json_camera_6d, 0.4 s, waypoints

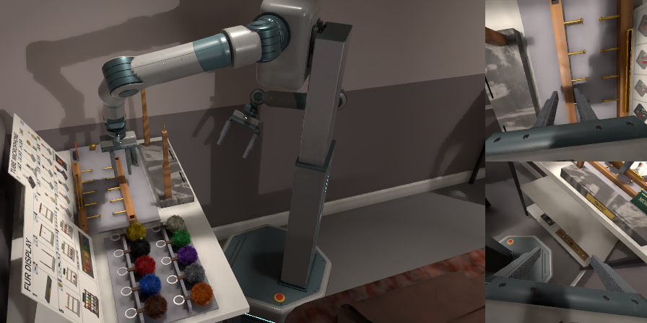R -47 -56 1942, -44 89 6, -83 -44 34, 128. L -469 42 1688, -4 82 56, -93 18 -32, 40. Base. Camera 1828, 5 -84 -54
{"right": {"position": [-0.047, -0.056, 1.942], "rotation": [-0.330, -0.101, -0.938, -0.833, -0.436, 0.340], "gripper": 0.128}, "left": {"position": [-0.469, 0.042, 1.688], "rotation": [0.369, 0.536, -0.759, -0.929, 0.180, -0.325], "gripper": 0.040}, "base": [0.000, 0.000, 0.000]}

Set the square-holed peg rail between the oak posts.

{"right": {"position": [-0.047, -0.056, 1.942], "rotation": [-0.330, -0.100, -0.938, -0.833, -0.436, 0.340], "gripper": 0.128}, "left": {"position": [-0.478, 0.084, 1.713], "rotation": [0.363, 0.523, -0.771, -0.930, 0.153, -0.334], "gripper": 0.040}, "base": [0.000, 0.000, 0.000]}
